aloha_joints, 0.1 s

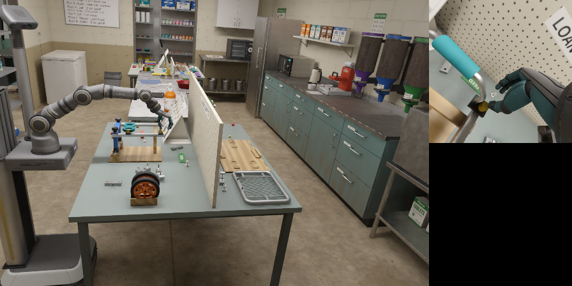R joints 1 48 3 47 -4 48 2, 694 20 214, 0 0 -100, 100 0 0, 29, tips 13 19 104, 18 60 106, 4 60 106. Torso joints 582. Base. Camera 638 -1659 831, 19 90 -38, 98 -17 8
[0.016, 0.836, 0.060, 0.815, -0.063, 0.846, 0.031, 0.35, 0.013, 0.019, 0.104, 0.018, 0.060, 0.106, 0.004, 0.060, 0.106, 0.582, 0.000, 0.000, 0.000]

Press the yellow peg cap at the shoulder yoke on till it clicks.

[0.015, 0.837, 0.059, 0.825, -0.063, 0.836, 0.033, 0.36, 0.013, 0.019, 0.104, 0.018, 0.061, 0.106, 0.004, 0.060, 0.106, 0.582, 0.000, 0.000, 0.000]
